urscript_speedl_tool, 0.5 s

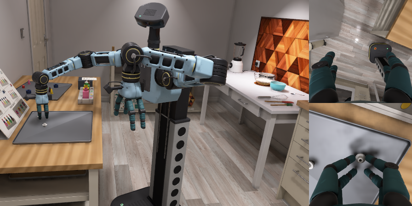R -596 623 1414, 0 100 0, -45 0 89, 19, tips 18 -18 131, 19 18 130, -19 16 130, -19 -16 130. L -61 359 841, 0 100 0, -52 0 85, 112, tips 19 66 131, 19 -66 131, -19 -66 131, -19 66 131. Base. Camera 1482, 2 33 94, 100 -7 0

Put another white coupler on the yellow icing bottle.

speedl(in_tool([-0.104, 0.083, -0.087, 0.00, 0.00, 0.00]), a=5) # right
rq_move(247) # right
set_thumb([0.000, 0.005, -0.003]) # right
set_index([0.000, -0.006, -0.002]) # right
set_middle([0.000, -0.008, -0.002]) # right
set_ring([0.000, 0.008, -0.002]) # right
speedl(in_tool([0.000, 0.000, 0.000, 0.00, 0.00, 0.00]), a=5) # left
rq_move(0) # left
set_thumb([0.000, 0.000, 0.000]) # left
set_index([0.000, 0.000, 0.000]) # left
set_middle([0.000, 0.000, 0.000]) # left
set_ring([0.000, 0.000, 0.000]) # left
set_base([0.000, 0.000, 0.000])
